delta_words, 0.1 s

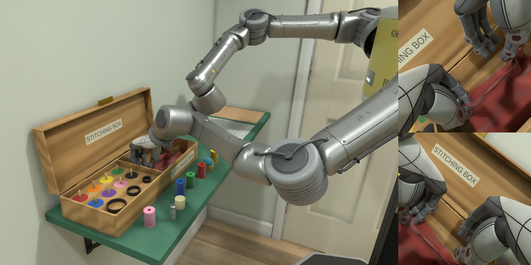R -117 428 904, -29 96 5, -94 -29 17, 15, tips 16 35 134, 25 67 135, 7 65 135, -11 67 131. L -150 468 800, -6 100 4, 81 7 -59, 0, tips 18 -48 132, 24 -63 135, 6 -59 135, -11 -58 131. Base. Camera 498, 1 39 92, 100 -3 0

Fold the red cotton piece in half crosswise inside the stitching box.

R left 2 up 2 near 2 tipleft 1 close 3t500502499i500499500m500499500r500499500 L right 0t500490496i499507497m500504498r500500500
